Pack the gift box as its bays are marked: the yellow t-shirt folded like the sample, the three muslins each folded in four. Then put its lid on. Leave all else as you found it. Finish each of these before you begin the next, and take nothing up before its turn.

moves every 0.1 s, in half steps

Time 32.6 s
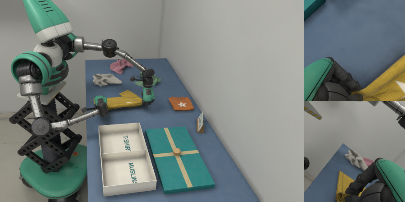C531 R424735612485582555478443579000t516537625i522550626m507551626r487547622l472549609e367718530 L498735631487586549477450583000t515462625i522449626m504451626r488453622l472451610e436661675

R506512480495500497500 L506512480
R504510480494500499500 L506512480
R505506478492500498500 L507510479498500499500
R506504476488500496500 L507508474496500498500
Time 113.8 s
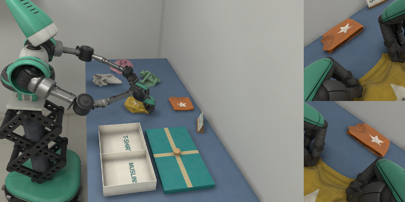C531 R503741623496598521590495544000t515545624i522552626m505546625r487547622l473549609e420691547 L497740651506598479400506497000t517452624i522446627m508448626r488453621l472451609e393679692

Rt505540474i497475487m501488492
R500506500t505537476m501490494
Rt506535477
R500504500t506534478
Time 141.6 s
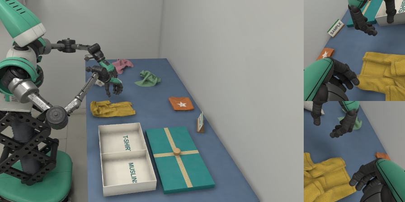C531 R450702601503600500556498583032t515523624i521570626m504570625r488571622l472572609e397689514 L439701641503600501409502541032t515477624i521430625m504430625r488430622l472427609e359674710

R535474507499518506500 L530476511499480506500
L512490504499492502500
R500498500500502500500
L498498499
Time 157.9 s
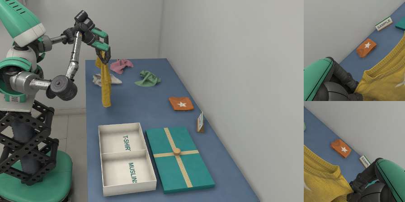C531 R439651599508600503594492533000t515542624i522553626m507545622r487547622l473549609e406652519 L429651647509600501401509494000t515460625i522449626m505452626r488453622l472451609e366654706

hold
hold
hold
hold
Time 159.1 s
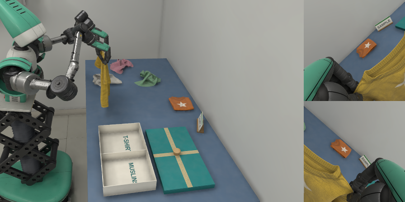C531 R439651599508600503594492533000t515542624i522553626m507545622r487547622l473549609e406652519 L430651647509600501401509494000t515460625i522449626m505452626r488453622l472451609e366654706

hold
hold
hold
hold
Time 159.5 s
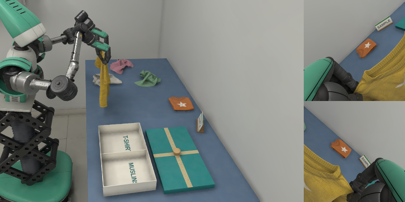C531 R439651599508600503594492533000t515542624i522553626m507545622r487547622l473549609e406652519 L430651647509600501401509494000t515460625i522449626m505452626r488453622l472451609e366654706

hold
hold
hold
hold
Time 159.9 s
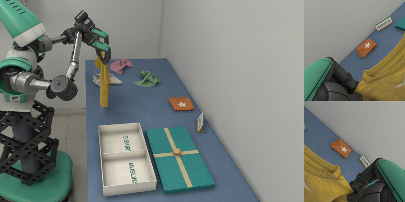C531 R439651599508600503594492533000t515542624i522553626m507545622r487547622l473549609e406652519 L430651647509600501401509494000t515460625i522449626m505452626r488453622l472451609e366654706

hold
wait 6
R487504502499500502500e497490494 L487504502500500504500e491492509
R475508505499500506500e494480490 L477508506499500506500e479486518
R468510505499500506500e492474489 L468510508498500508500e476488519
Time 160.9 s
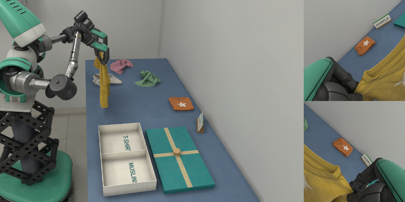C531 R436652600505600502594494533000t515542624i522553626m507545622r487547622l473549609e406650518 L427652647506600500400506494000t515460625i522449626m505452626r488453622l472451609e365653708

R468510505499500506500e491474491 L467510507500502509500e476488519
R469512506496500507500e496482495 L469512506500502509500e477486517
R472514506496500507500e496484498 L472512506500500509500e481490515
R482518504498500508500e496488495 L484516505498500508500
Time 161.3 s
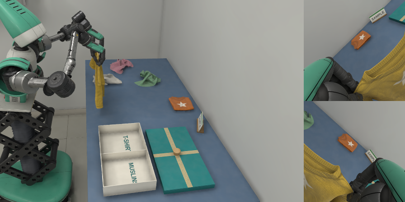C531 R430655601501600500594499533000t515542624i522553626m507545622r487547622l473549609e405646517 L421655649500600500400500495000t515460625i522449626m505452626r488453622l472451609e360650711

R495520502499500506500e495492493 L494520503499500506500
R501522498499500506500 L500524500499500506500
R503524499500500504500 L503524499499500506500
R503524499500500504500 L504524500
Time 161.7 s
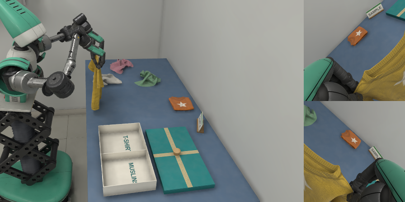C531 R430660601497600500594503533000t515542624i522553627m507545622r487547622l473549609e404646515 L420660649496600499400496495000t515460625i522449626m505452626r488453622l472451609e360652712

R504524500500500504500 L504524502500500504500
R512526502499500506500 L510526503499500506500
R520528504499500506500 L518528505499500506500
R525530504499500506500 L525530504499500506500
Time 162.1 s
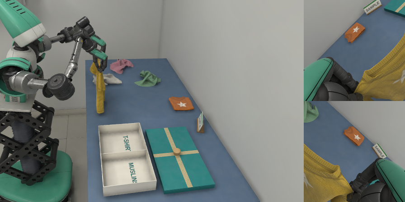C531 R432665602493600499594507533000t515542624i522553627m507545622r487547622l473549609e405649516 L423665650492600499400492495000t515460625i522449626m505452626r488453622l472451609e360655712

R525530504499500506500 L527530505497500505500
R524528506499500506500 L525530504497500505500
R524528506 L524528506500500504500
R525528504498500504500 L524528506500500504500
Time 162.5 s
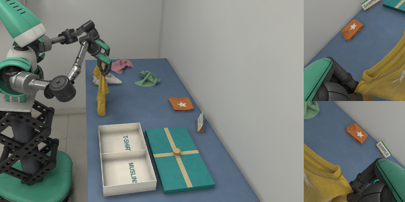C531 R437670603489599498594511533000t515542624i522553627m507545622r487547622l473549609e406651517 L428670650489599498401489495000t515460625i522449626m505452626r488453622l472451609e361657711

R526530502499500506500 L524530506499500506500
R527530505499500506500 L527530505
R530532507 L530532507500500504500
R531532505499500502500 L530532507
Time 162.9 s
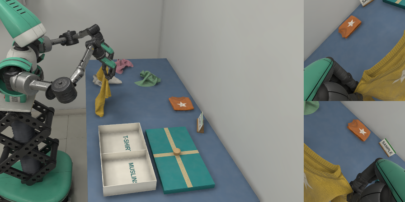C531 R443678604485599497593515533000t515542624i523553627m507545622r487547622l473549609e407654519 L434678652484599497401484495000t515460625i522449626m505452626r488453622l472451609e363660709

R531532505500500504500 L530532507498500504500
R531532505500500504500e504506509 L531532505498500504500
R533532506e503506511 L531534505e509506491
R533532506499500502500e504518514 L530534507501500503500
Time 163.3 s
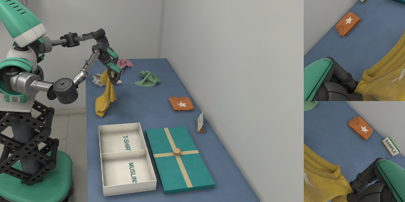C531 R450684605483598497593517533000t515542624i523553627m507545622r487547622l473549609e407656521 L440684653482598496402482495000t515460625i522449626m505452626r488453622l472451609e365662707

R531532505500500504500 L530530507499500502500
R531534505 L530534507498500504500e515520485
R531532505499500502500 L533532506498500504500e516522483
R531532505498500504500 L533532506500500504500
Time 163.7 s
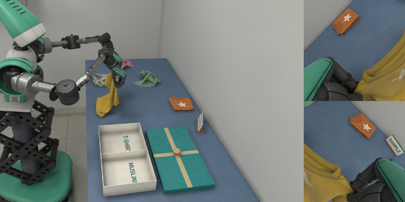C531 R455690606480598496592520533000t515543624i523553627m507545622r487547622l473549609e409660524 L446690654479598496402479496000t515460625i522449626m505452626r488453622l472451609e368665705

R533530506 L531530505
R530532507500500504500 L530532507501500503500
R531530505 L530532507498500504500
R531530505501500503500 L530532507498500504500
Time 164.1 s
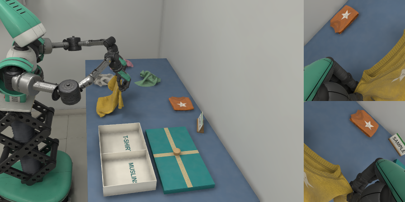C531 R462697608477597496592523532000t515543624i523553627m507545622r487547622l473549609e410662528 L453697655476597495403476496000t515460625i522449626m505452626r488453622l472451609e371667701

R531532505499500502500 L530532507
R530532507498500504500 L530530507501498503500
R531530505498500504500 L530530507500500504500
R531530505500502504500 L531532505
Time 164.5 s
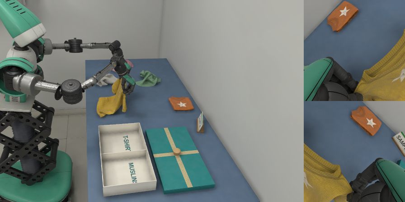C531 R469704609474596495591526532000t515543624i523553627m507545622r487547622l473549609e411664533 L459704657473596495404473496000t515460625i522449626m505452626r488453622l472451609e374668697

R529530504 L528530506499500502500
R519520503 L519518503
L508506502
hold
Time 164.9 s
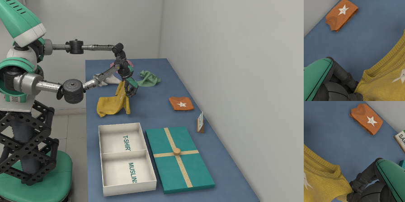C531 R472707610473596495591527532000t515543624i523553627m507545622r487547622l473549609e411665537 L463707657473596494404473496000t515460625i522449626m505452626r488453622l472451609e376669694

L497498501
hold
hold
hold
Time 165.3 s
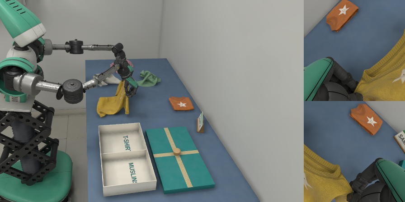C531 R472707609474596495591527532000t515543624i523553627m507545622r487547622l473549609e411665536 L463707657473596495404473496000t515460625i522449626m505452626r488453622l472451609e376669694

R499498502
R496498503500498500500 L495498502 B501501499
R494498503 L492498502500498500500 B503502497
R491500504500498500500 L486500504 B505503494
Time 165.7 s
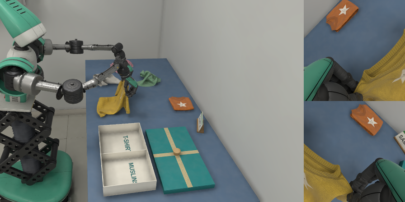C531 R471707610474596495591527532000t515543624i523553627m507545622r487547622l473549609e411665537 L462707657473596495404473496000t515460625i522449626m505452626r488453622l472451609e376670695

R490500506500498500500 L486500506499496502500 B506503493
R487500507499496502500 L480500508 B507504491
R482498508500496500500 L476498507500496500500 B509505490
R478498511500494500500 L470498509500496500500 B511506488
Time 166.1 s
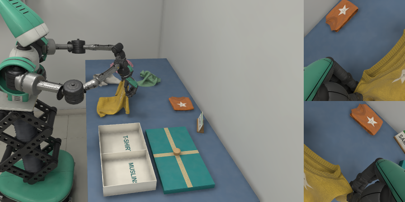C531 R472707610473596495591527532000t515543624i523553627m507545622r487547622l473549609e412666536 L462707657473596494404473496000t515460625i522449626m505452626r488453622l472451609e378670699

R477500513500494500500 L468500513500494500500 B512506487
R477502513500494500500 L467502512500494500500 B512507486
R474500511500494500500 L463500510500494500500e478496529 B513507485
R471498512500494500500 L460498511499494502500 B514508484
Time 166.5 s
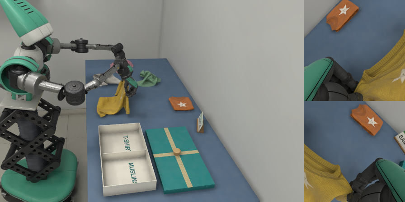C531 R472707610474596495591526532000t515543624i523553627m507545622r487547622l473549609e414667535 L462707657473596494404473495000t515460625i522449626m505452626r488453622l472451609e382671706

R470498514500494500500e499494493 L459498512499494502500 B515508483
R472500515499494502500 L461500513500494500500 B515508482
R472498515499492502500 L461498513502492501500 B516508482
R469500515502492501500 L459498512502492501500 B516508482
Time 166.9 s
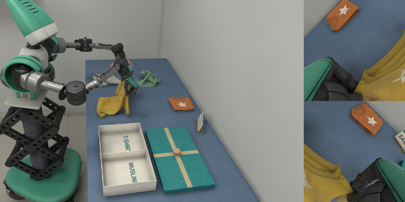C531 R472707610473596494591527532000t515543624i523553627m507545622r487547622l473549609e416666533 L462707657473596495404473495000t516460625i522449626m505452626r488453622l472451609e387671713

R470500514502494501500 L458498511499494502500 B516508483
R470500514500494500500 L459500512499494502500 B515508483
R473498513500494500500 L460498511500494500500 B514508484
R473498513500494500500 L462500512500494500500 B513508484
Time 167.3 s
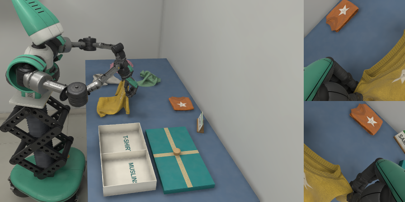C531 R472707609473596495591527532000t515543624i523553627m507545622r487547622l473549609e417667532 L462707657473596495404473496000t516460625i522449626m505453626r488453622l472451609e393672719

R476498512500494500500 L465498511500494500500 B513507485
R476498510500494500500 L468498510499494502500 B512507486
R479500509500494500500 L473500508 B511506488
R482500508 L476500507500496500500 B510505489
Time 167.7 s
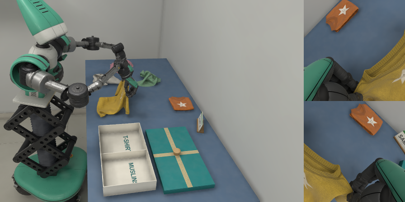C531 R472707610474596495591527532000t515543624i523553627m507545622r487547622l473549609e419667531 L463707657473596494404473496000t516460625i522449626m505453626r488453622l472451609e398672723

R485498508500496500500 L477498506500496500500 B508504491
R486498504 L481498506 B506504492
R489498503 L486498504502498501500 B505503494
R491498504500498500500 L489498503 B504502496
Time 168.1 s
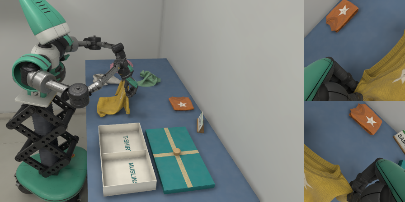C531 R472707609474596495591526531000t515543624i523553627m507545622r487547622l473549609e419668531 L463707657473596495404473496000t516460625i522449626m505453626r488453622l472451609e401671726

hold
hold
hold
hold
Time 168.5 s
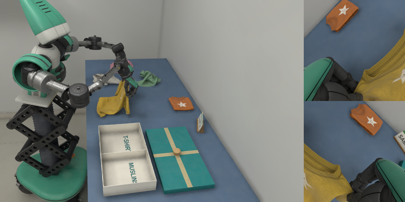C531 R472707609474596495591527532000t515543624i523553627m507545622r487547622l473549609e420668531 L463707657473596495404473496000t516460625i522449626m505453626r488453622l472451609e402671726

hold
hold
R500500500
hold
hold
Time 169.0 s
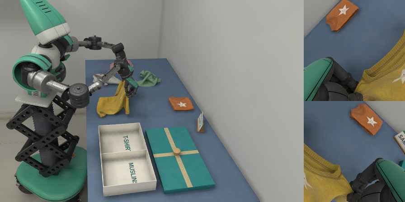C531 R472707609474596495591527532000t515543624i523553627m507545622r487547622l473549609e420668531 L463707657473596495404473496000t516460625i522449626m505453626r488453622l472451609e402671726

hold
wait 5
R500496500 L500498500
Re505508498 L500496500e504510500
Re508516498 Le508518502
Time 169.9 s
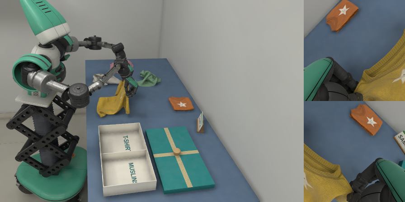C531 R472707610474596495591526532000t515543624i523553627m507545622r487547622l473549609e420668531 L463707657473596495404473496000t516460625i522449626m505453626r488453622l472451609e402672726

R498500499e513524498 Le512526502
Re514524499 L500494500e512528502
Re516528500 Le516532500
Re516530500 Le518534500
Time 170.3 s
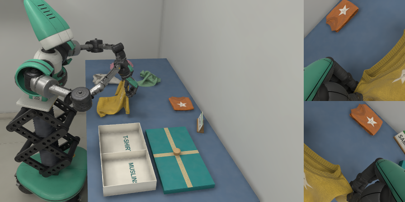C531 R472707609474596495591527532000t515543624i523553627m507545622r487547622l473549609e423673531 L463707657473596495404473496000t516460625i522449626m505453626r488453622l472451609e405678726

Re518530500 L500498500e521532500
R500498500e518528500 Le519532499
R500500500e515524501 L500500500e517528498
Re511518501 Le513520498
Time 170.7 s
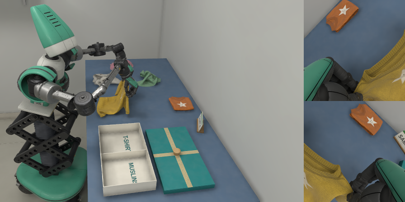C531 R472707609474596495591527532000t515543624i523553627m507545622r487547622l473549609e426679531 L463707657473596495404473496000t516460625i522449626m505453626r488453622l472451609e408684726

L500500500
hold
hold
hold
